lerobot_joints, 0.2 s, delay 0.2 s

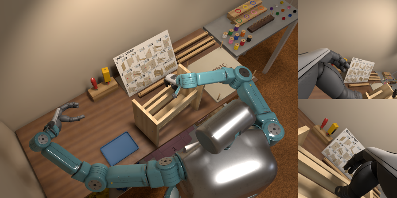R joints 95 9 -74 99 57 -96 67, 474 44 1186, 2 -4 -100, 97 26 1, 45, tips 15 17 124, 21 77 126, 4 77 125. L joints 52 70 7 59 110 -98 35, 436 521 1320, 11 -95 -30, -96 -17 21, 64, tips 15 -7 124, 21 -86 125, 4 -86 125. Torso joints 387. Base. Camera -223 401 2397, 48 -16 -86, -34 -94 -2
{"right_j1.pos": 95.2, "right_j2.pos": 8.6, "right_j3.pos": -73.5, "right_j4.pos": 98.6, "right_j5.pos": 56.7, "right_j6.pos": -96.1, "right_j7.pos": 67.2, "right_grip.pos": 47, "right_thumb_x.pos": 14.8, "right_thumb_y.pos": 16.6, "right_thumb_z.pos": 124.1, "right_index_x.pos": 21.0, "right_index_y.pos": 76.7, "right_index_z.pos": 125.8, "right_middle_x.pos": 3.8, "right_middle_y.pos": 77.0, "right_middle_z.pos": 125.3, "left_j1.pos": 52.1, "left_j2.pos": 70.1, "left_j3.pos": 6.9, "left_j4.pos": 59.5, "left_j5.pos": 110.2, "left_j6.pos": -97.6, "left_j7.pos": 34.8, "left_grip.pos": 67, "left_thumb_x.pos": 14.9, "left_thumb_y.pos": -7.0, "left_thumb_z.pos": 124.1, "left_index_x.pos": 21.4, "left_index_y.pos": -85.9, "left_index_z.pos": 125.1, "left_middle_x.pos": 4.3, "left_middle_y.pos": -86.2, "left_middle_z.pos": 124.9, "t1.pos": 387.0, "forward.pos": 0.0, "left.pos": 0.0, "turn_left.pos": 0.0}

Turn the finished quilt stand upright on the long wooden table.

{"right_j1.pos": 99.5, "right_j2.pos": 23.2, "right_j3.pos": -69.6, "right_j4.pos": 115.0, "right_j5.pos": 66.6, "right_j6.pos": -100.3, "right_j7.pos": 69.2, "right_grip.pos": 47, "right_thumb_x.pos": 14.6, "right_thumb_y.pos": 16.7, "right_thumb_z.pos": 124.4, "right_index_x.pos": 20.4, "right_index_y.pos": 76.5, "right_index_z.pos": 125.2, "right_middle_x.pos": 3.8, "right_middle_y.pos": 77.6, "right_middle_z.pos": 125.5, "left_j1.pos": 52.3, "left_j2.pos": 70.2, "left_j3.pos": 6.8, "left_j4.pos": 59.5, "left_j5.pos": 110.2, "left_j6.pos": -97.7, "left_j7.pos": 34.9, "left_grip.pos": 67, "left_thumb_x.pos": 14.9, "left_thumb_y.pos": -7.2, "left_thumb_z.pos": 124.1, "left_index_x.pos": 21.3, "left_index_y.pos": -86.9, "left_index_z.pos": 125.3, "left_middle_x.pos": 4.1, "left_middle_y.pos": -86.2, "left_middle_z.pos": 124.8, "t1.pos": 386.3, "forward.pos": 0.0, "left.pos": 0.0, "turn_left.pos": 0.0}
